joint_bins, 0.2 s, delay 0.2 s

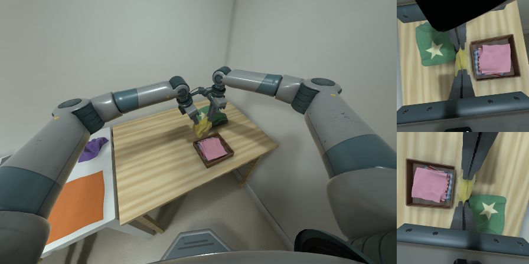R joints 87 29 -92 80 91 -77 -59, 719 -143 148, 6 15 -99, 94 33 10, 3. L joints 81 15 -85 87 -105 72 2, 689 -60 156, 21 -28 -94, -93 -36 -10, 2. Torso joints 739. Base. Camera 138 -10 664, 68 -8 -73, -11 -99 0

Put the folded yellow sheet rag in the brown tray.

130 139 124 149 125 132 138 5 127 127 126 142 122 131 144 6 128 128 128 128
